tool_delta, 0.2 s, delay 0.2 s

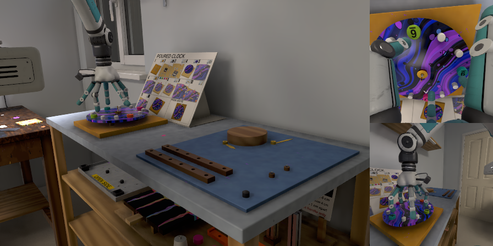R -307 210 1188, 1 100 0, 35 0 94, 123, tips 0 -69 147, 110 -35 132, 41 56 147, -41 57 147, -110 -36 132. Base. Camera 295, -1 24 97, 100 4 0

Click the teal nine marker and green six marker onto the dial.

R510498501501501508501t500500500i504499496m500500500r500500500l496499496 B500500500
